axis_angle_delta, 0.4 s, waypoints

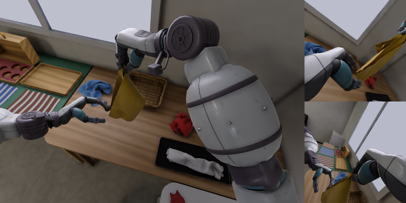R 743 43 442, 1 35 -94, 24 91 35, 0, tips 19 49 154, 30 63 155, 5 59 154. L 658 122 197, 34 -88 -33, -93 -36 0, 44, tips 21 -26 154, 30 -90 155, 6 -90 155. Base. Camera 441 -191 777, 54 22 -81, 46 -88 7

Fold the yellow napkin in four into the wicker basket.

right position: 0.0 0.0 0.0; thumb: 0.4 1.6 -0.5; index: -0.1 -1.2 -0.5; middle: 0.1 -0.3 -0.2
left position: 0.4 -1.6 -1.0; gripper: 4.4; thumb: 0.0 0.0 0.0; index: 0.0 0.0 0.0; middle: 0.0 0.0 0.0
base: 0.0 0.0 0.0
